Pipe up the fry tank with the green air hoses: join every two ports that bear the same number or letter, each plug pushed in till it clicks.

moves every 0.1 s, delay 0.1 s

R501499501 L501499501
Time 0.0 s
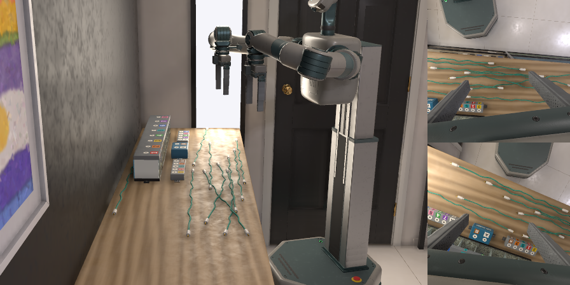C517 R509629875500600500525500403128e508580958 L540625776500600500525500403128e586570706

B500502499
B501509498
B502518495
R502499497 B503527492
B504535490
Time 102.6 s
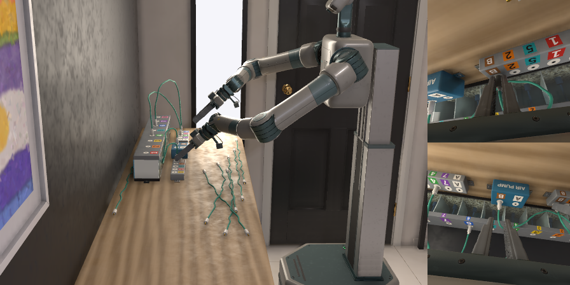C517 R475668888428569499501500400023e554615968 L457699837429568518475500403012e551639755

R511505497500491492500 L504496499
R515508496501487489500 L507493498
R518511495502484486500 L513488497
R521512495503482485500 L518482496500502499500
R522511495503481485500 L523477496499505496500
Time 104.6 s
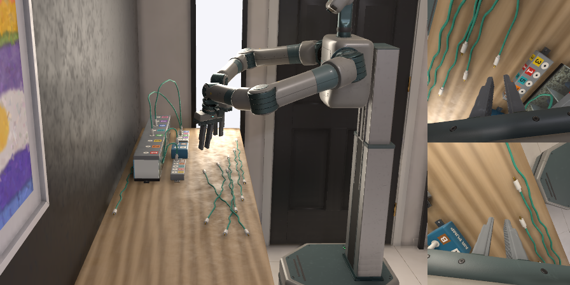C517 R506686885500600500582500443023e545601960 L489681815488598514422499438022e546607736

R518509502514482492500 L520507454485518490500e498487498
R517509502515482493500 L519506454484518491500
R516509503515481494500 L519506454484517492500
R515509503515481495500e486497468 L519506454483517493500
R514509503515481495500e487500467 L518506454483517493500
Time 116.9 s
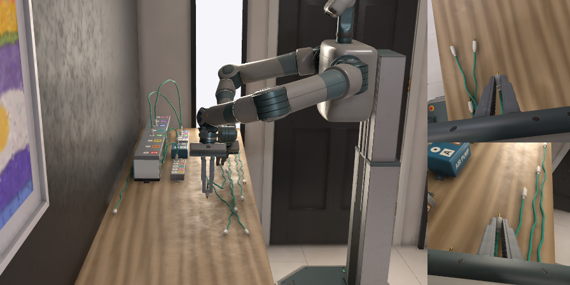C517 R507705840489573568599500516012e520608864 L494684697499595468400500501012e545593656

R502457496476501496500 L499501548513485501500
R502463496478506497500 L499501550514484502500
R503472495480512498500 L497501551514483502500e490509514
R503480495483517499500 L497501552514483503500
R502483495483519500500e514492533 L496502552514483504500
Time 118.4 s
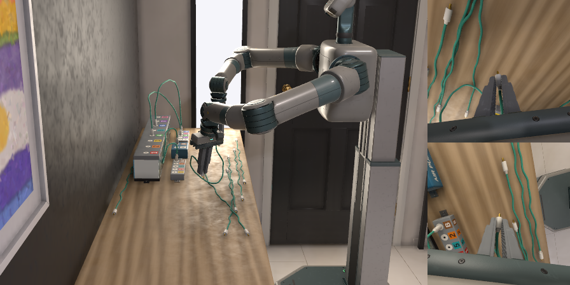C517 R504680836500600500591500459012e538593912 L488686756484597519422500437012e537607669

R485487503486519509500 L494499549510484510500
R485487503487519510500e522501523 L493499548510483511500
R484489504487519510500 L493498548510483512500
R482489505488519511500 L493499547510483512500
R482491506488519512500 L492499546509483513500e494528536
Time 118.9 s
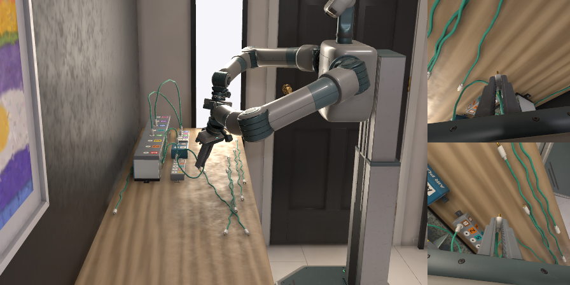C517 R499676837487598484578500438012e548594923 L485686774468591526437500422012e535617678

R481491506489519512500 L490500543508483513500
R481492506490519513500 L486502539507483513500
R480492507490519513500 L482505532506484513500
R481492507491519514500 L476508524506484513500
R480491508492519515500 L471511517505486512500
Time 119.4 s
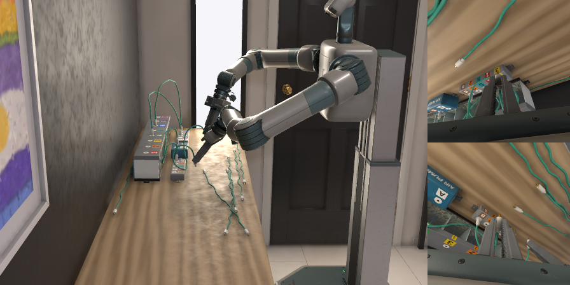C517 R490672840464590475557500418012e556597930 L479687793445580524459500409012e533629693

R481491508493519515500 L466512510504488511500
R481490508494519515500 L464511506503491509500e501513523
R481491509495519515500 L464510503502494506500
R482491508496518515500 L467507502
R486493507497514512500 L474505502
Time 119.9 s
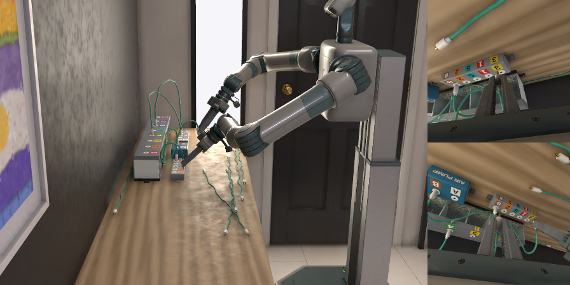C517 R482669844441578479533500406012e560603932 L465692798431570518474500403012e533637704

R490493504498510509500 L481502502
R495495503499506506500
L495499500
L499499499
hold
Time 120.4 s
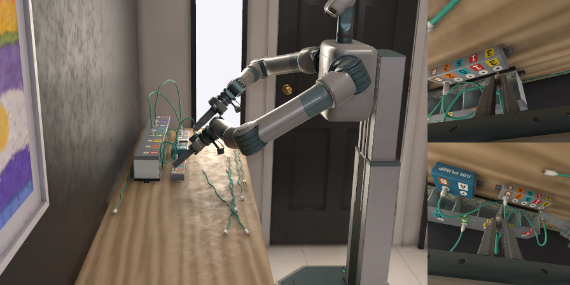C517 R477667846430570486519500402012e561608931 L458694799430569518475500403012e533636707

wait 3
R501499498
hold
hold
R501499498 L501501498500500501500
L502503498501500503500
L502505498
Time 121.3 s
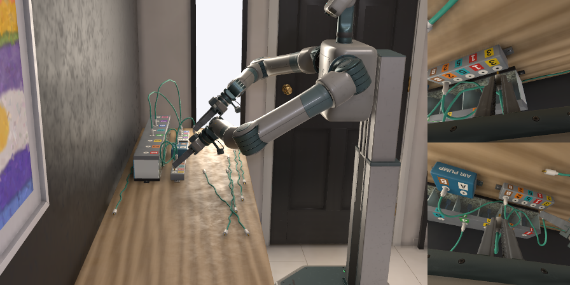C517 R477667846429569486519500402012e561609931 L457694799430569518475500403012e533637707

L502506499
L501507499
L501507498499500499500
L501505498
hold
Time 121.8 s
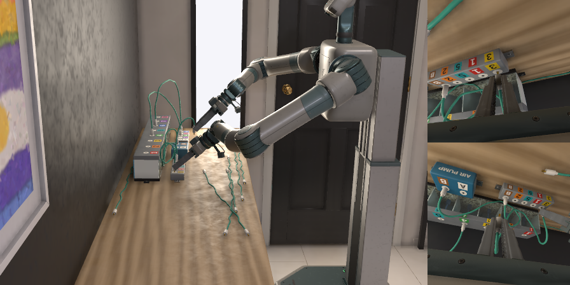C517 R477667846429569486519500402012e561609931 L458696799428567518475500403012e534639707

hold
L502509497499499498500
L502515496499499497500e499501504
L503520495498499496500
L503524494498499495500
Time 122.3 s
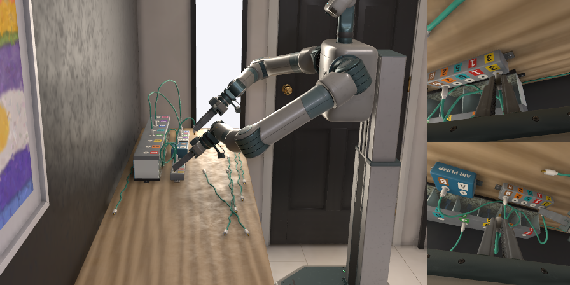C517 R477667846429569486519500402012e561609931 L458697799428567518476500403012e534639707

L504529493497499493500
L504533492497499492500
L504533491496499491500
L504529492
L503521493497499494500
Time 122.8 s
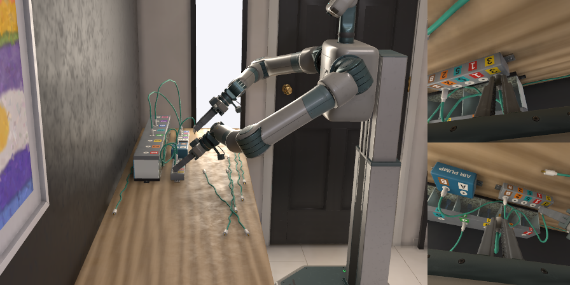C517 R478667846429569486519500402012e561609931 L458699799429568518476500403012e534640708

L503514495498499497500
L502506497499500499500
L501499499500500501500
L501498499
hold
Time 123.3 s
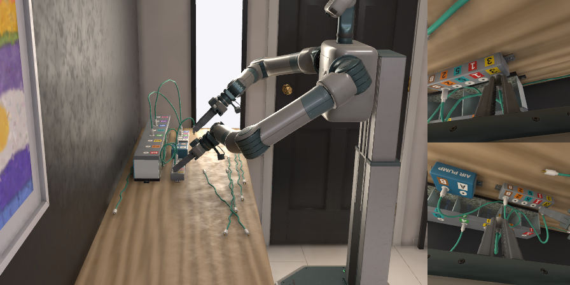C517 R477668846429569486519500402012e560609931 L458699799429568518475500403012e534640707

L501497499
hold
hold
hold
R497499499500501500500 L501497499500500501510
R491500499500502500500
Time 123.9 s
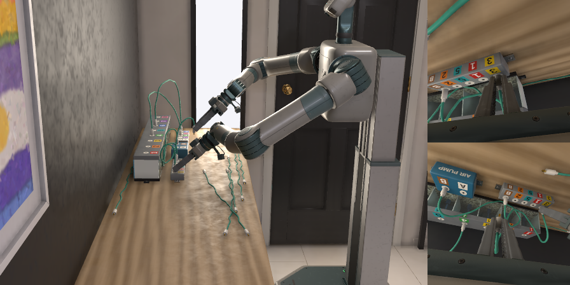C517 R477667846429569486519500402012e561609931 L458699799429568518476500403015e535640707

R475502499500505500500e483500487 L504497498e498497500
R460504500500507500500 L506496498
R446505500500508500500 L511490496
R438505500500509500500 L516484495
R435504500500509501500e466504466 L522476495
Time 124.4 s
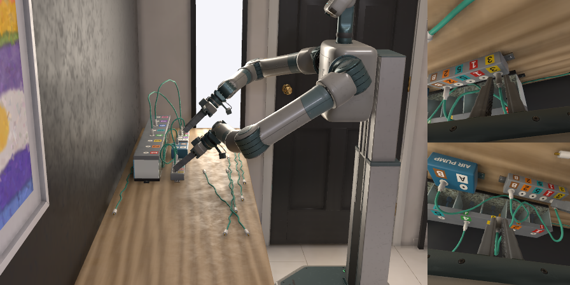C517 R463669846429570492511500401012e554609926 L460697798428567518475500403022e534639706

R435504500501508501500 L527468496
R440504500501506501500 L531460498e495487491
R445504500500505500500 L533454499e493484492
R451504500 L531450499e491481495
R457504500 L527450499e491481497
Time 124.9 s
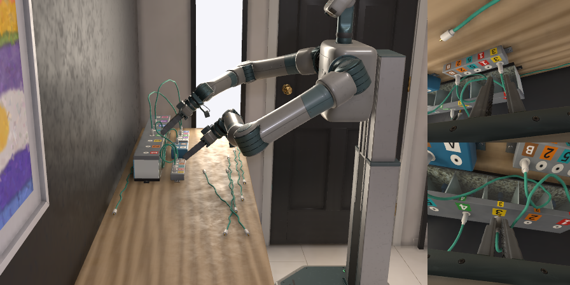C517 R438671846429570498502500400012e542610912 L471682797428567518475500403022e533635702

R467503500 L519457499e492483499
R477502499 L511468499e493486501
R488500500 L505481499
R495499499 L502490500
hold
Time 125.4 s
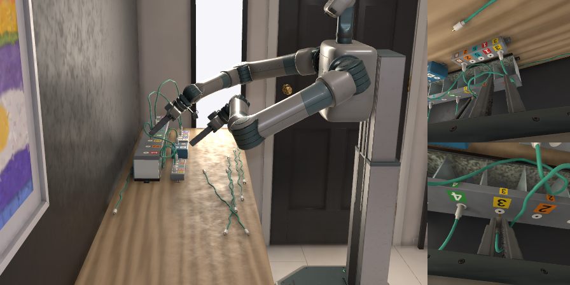C517 R427673846429570499501500400012e536611905 L476669797428567518475500403022e530629701

hold
R501499499
hold
R501501499
R501503499
R501505499501500500500
R501506499
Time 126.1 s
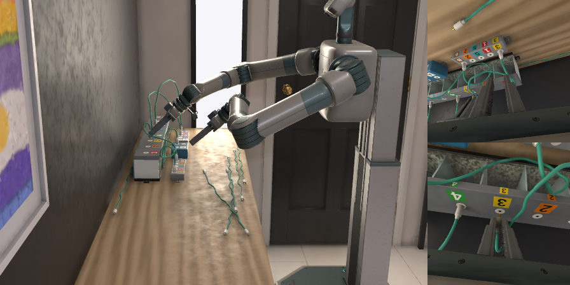C517 R426673846428570499501500400012e536611904 L476668797428567518475500403022e530629701

R501506499
R501507500500500499500
R502506500
hold
hold
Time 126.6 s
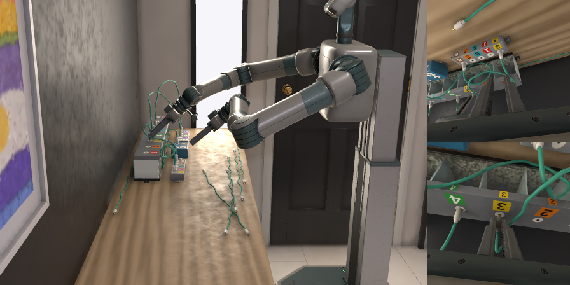C517 R426675846429570499501500400012e536612903 L477668797428567518475500403022e530629701

hold
R502508500500500498500
R502513501 L501499499
R503517501501500497500
R503519501501500496500
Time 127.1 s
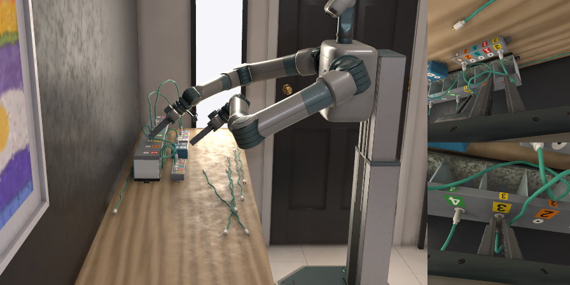C517 R426676846429570499501500400012e536613903 L477668797428567518475500403022e530629701

R504523502501500495500
R504527502501501493500
R505528503501501493500
R505531504501501492500e495504490
R505532504
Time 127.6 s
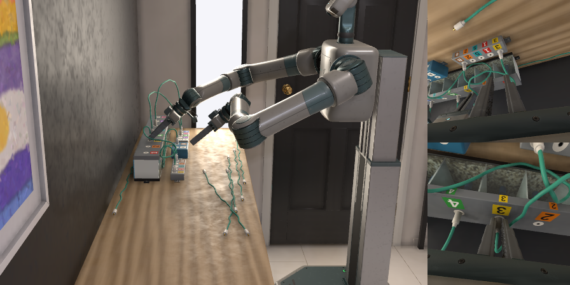C517 R426678846429570499501500400012e536614902 L477668797428567518475500403022e530629701

R505531504
R504524503501500494500
R503516501500500496500
R502507500500500498500
R501500499500500500500
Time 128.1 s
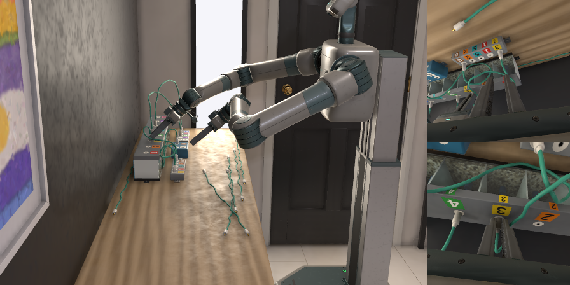C517 R426678846429570499501500400012e536613902 L477668797428567518475500403022e530629701

R501498499
R501498499500500501500
hold
hold
hold
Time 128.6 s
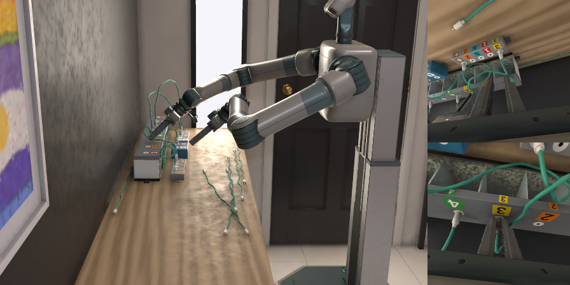C517 R426678846429570499501500400012e536614903 L476668797428567518475500403022e530629701

hold
hold
hold
R501497499
hold
hold
R501497499500500500510
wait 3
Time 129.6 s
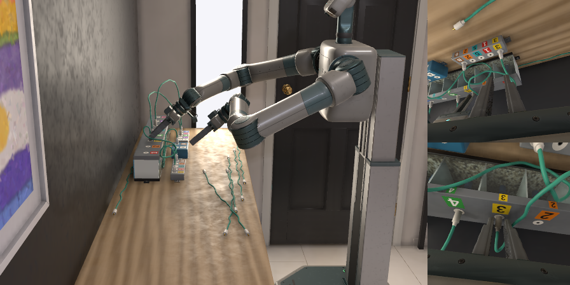C517 R426677846429570499501500400022e536613903 L477668797428567518475500403022e530629701

R502498499
R505496499
R510491499
R517485499
R527482499e508491515
R539481500e513491521
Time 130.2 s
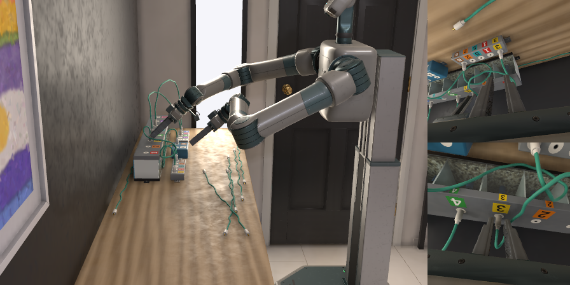C517 R429674846429570499501500400022e537613905 L476668797428567518475500403022e530629701

R551483500e518493526
R560484499e522495529
R565485499e524497529
R568486499e524497527
R568487500e524497526
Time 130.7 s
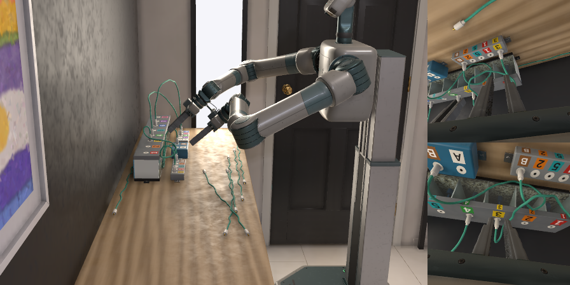C517 R451668846428570499501500400022e545610916 L477668797428567518475500403022e530629701

R567487499e522497523
R559489499
R546491499
R530494499
R516496499
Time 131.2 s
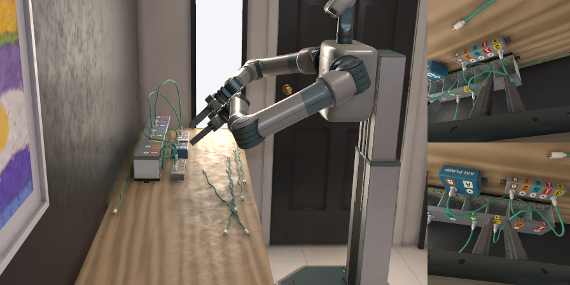C517 R474663847428570499501500400022e553609925 L477668797428567518475500403022e530629701

hold
R503499499
hold
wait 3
R501500499
hold
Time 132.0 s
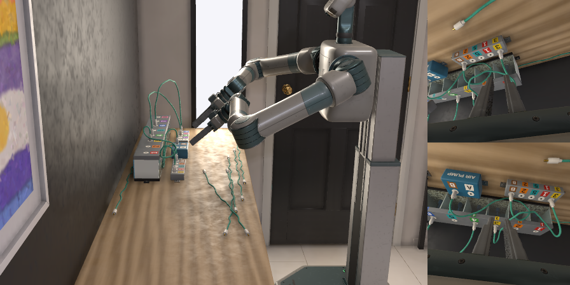C517 R476663847429570499501500400022e555609926 L477668797428567518475500403022e530629701

hold
hold
B500501500
B497508500
B493520500
B488534500
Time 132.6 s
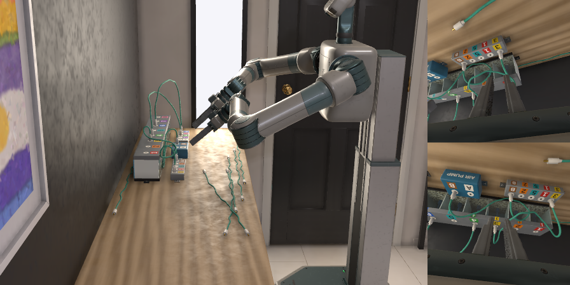C517 R477664846429570499501500400022e555609925 L477668797428567518475499403022e530629700

B484546500
B481553501
B481556501
B482554500
B483549500
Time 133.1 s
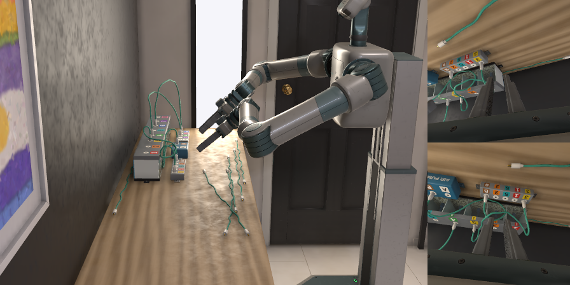C517 R486663820428570499502500400022e563609901 L486668771428567518476500403022e540629675

B486539500
B491526500
B496512500
hold
hold
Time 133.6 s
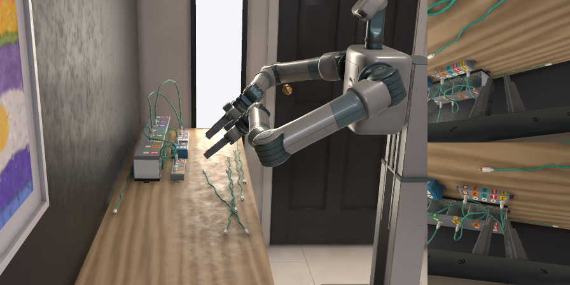C517 R492663802428570500501501400022e570609883 L493668753428567518475500403022e546629657

hold
hold
hold
hold
hold
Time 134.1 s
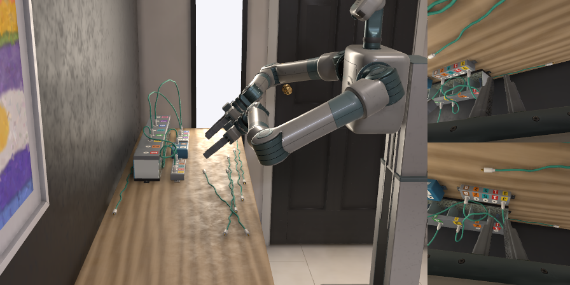C517 R492663803429570499501500400022e570609883 L492668754428567518476500403022e546629657

hold
hold
hold
hold
R501500498500498499500 L503500495500502498500
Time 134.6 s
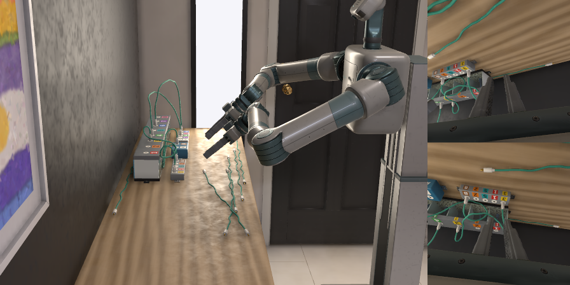C517 R492663803429570499501500400022e570609883 L492668754428567518476500403022e546629657

R501503498500495497500 L506502490499504496500
R501507498501491493500 L510506481497507491500
R502510496501487489500 L514509474496511487500
R503512495502483487500 L517511467494514484500
R503512495502481486500 L519512463493515483500
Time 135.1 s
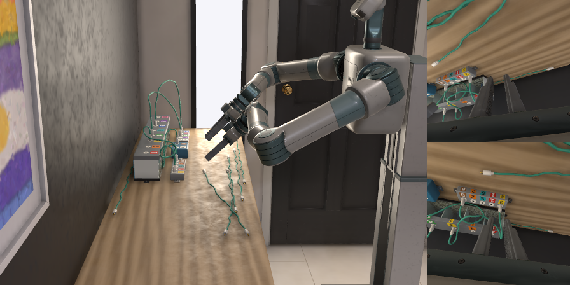C517 R492666803434575494510501400022e571607884 L495670750435573521469499405022e547626651

R503513495503481485500 L520512461492516483500e506474462
R503513496504481485500 L521513461492516483500
R503514497505480485500 L521512460491516483500
R503514497505480486500 L521512460490515483500
R503514498506480486500 L520512459489516483500
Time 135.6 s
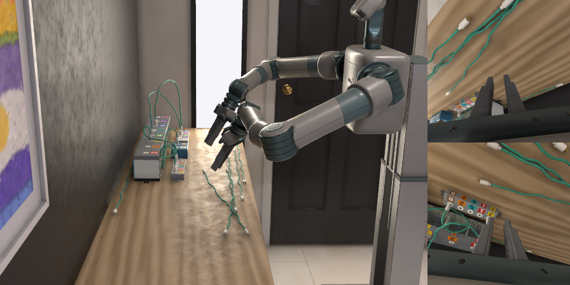C517 R493672802453587483536501407022e569601884 L502675735459588524449499414022e550617636

R504513499507481487500 L521512459488516484500
R504513499508481487500e479491482 L520511458487516484500
R504513499509480488500 L521511458487516485500
R503513500509480488500 L520511458486516486500
R503512501510480488500 L520511457485516487500
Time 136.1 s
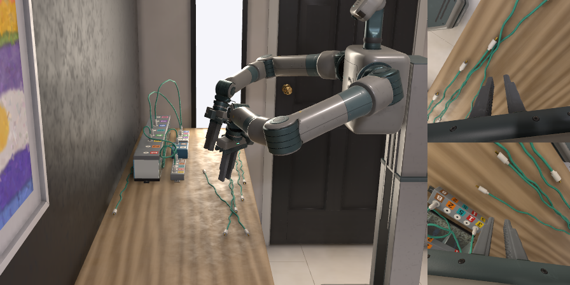C517 R494678801476595482560500420022e563598879 L510681718484598515431500428022e551610629

R503512501511481489500 L519510457484515487500
R503512501512481490500 L519509456484515488500e497489501
R502512502512481490500 L518509456484516489500
R501512502513480491500 L518510456483516489500
R501512502513480492500 L517512458482516490500
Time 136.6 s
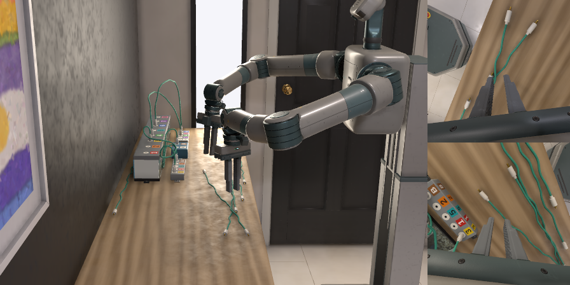C517 R494683802493599491578500437022e554597869 L517685703502600497418500443022e551606628

R501512503514480493500 L515513461482516491500
R500512503514481493500 L513516463482516492500
R500512504514481494500 L512519466481516493500
R499511504514481495500 L511520468481515494500
R499511504515481496500 L510519471482514495500
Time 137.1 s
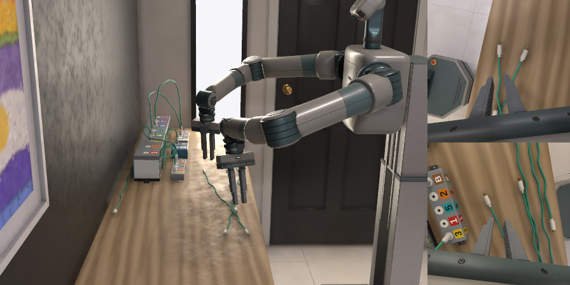C517 R494689803505599512593500464022e546598856 L524691685512594469406500465022e550606631

R499510504515480497500 L508515477486512496500
R498510503516480497500 L506511483490509498500
R498510503516480498500e487502469 L503506490494505499500
R497510503516481499500e487502468
R496510503515481500500
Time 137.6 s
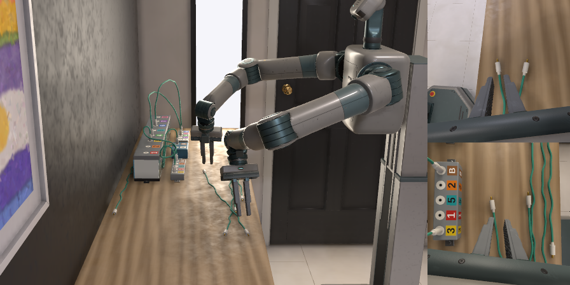C517 R493694805503594533600500491022e540599845 L526698676510586451402500480022e548609635

R496509503514482501500
R497507503511485501500
R498505502508490501500
R499502501505494501500
hold
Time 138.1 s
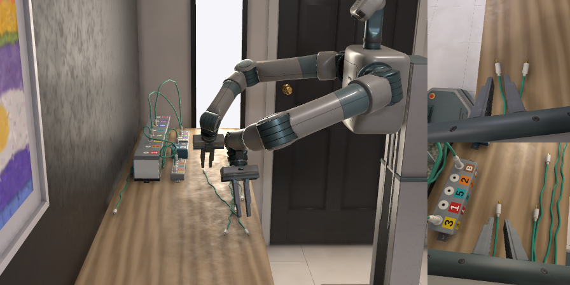C517 R492697806494587549599500513022e537599836 L526698676510586450402500480022e548609635

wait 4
R501499501
hold
L502499501
hold
hold
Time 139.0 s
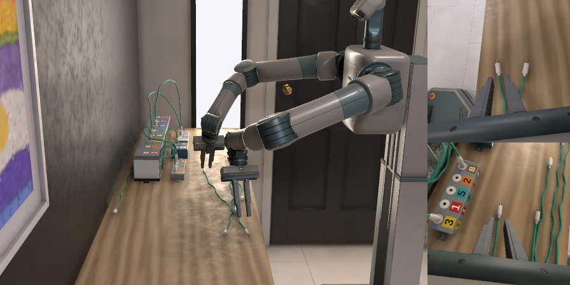C517 R491698806491585551599500516022e537600835 L526698676510586450402500480022e548609635

L501499500
hold
R501500502 L501500499
R500503507502500500500 L502503493498500500500e499500502
R499508514504500500500 L503508486495499499500e499502503
R497515522507500501500 L504514478493498499500
R497520527508500501500 L505519474491497498500
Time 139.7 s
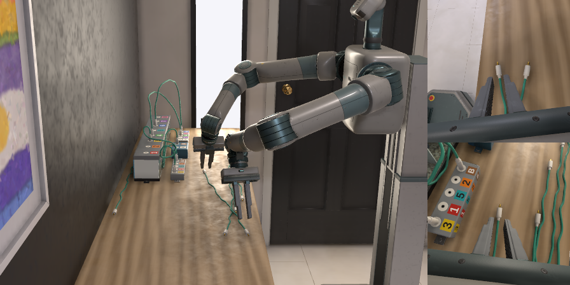C517 R491699808491585553599500516022e537600835 L527699674511585448402500480022e548609636

R497520523507500501500 L505520478493498499500
R498518516 L504518485
R500513509 L503514492498500500500
R501510505 L502510495
R501505502
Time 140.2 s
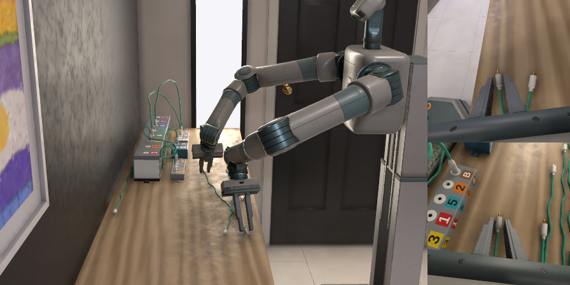C517 R489707816491580559599500516022e538606834 L528707666513580441403500478022e549614636

hold
hold
R501500500
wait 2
R501500500500500500478 L501501500500500500478
hold
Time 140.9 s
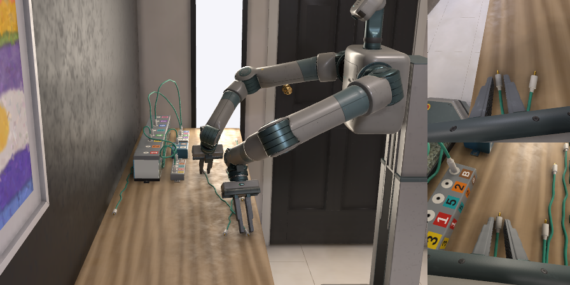C517 R489708816490580559599500516017e538607834 L528708666513580441402500478022e549614636

hold
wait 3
R501496499499500500500 L501496501501500500500
R501490498497500499500 L500491503503500501500
R502480496491500499500 L500480504510500502500
R502469495484500498500e507475532 L500470506517500504500
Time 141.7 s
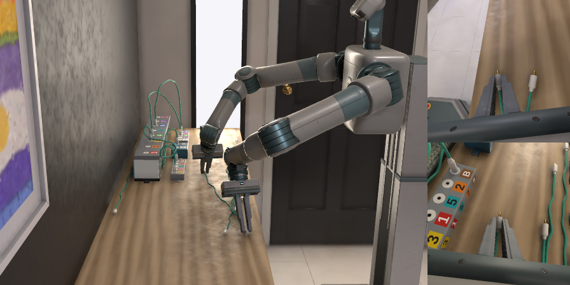C517 R489707816491581558599500516012e538606834 L528707666513581442402500478012e549614636

R503460494478500497500e513468545 L500460506522500505500
R504455493475500496500e516469547 L502455507524500505500
R509457493476500496500e518474545 L512457507523499505500
R514462493478500496500 L523462507521500504500
R518467493480500497500 L531467507519500504500
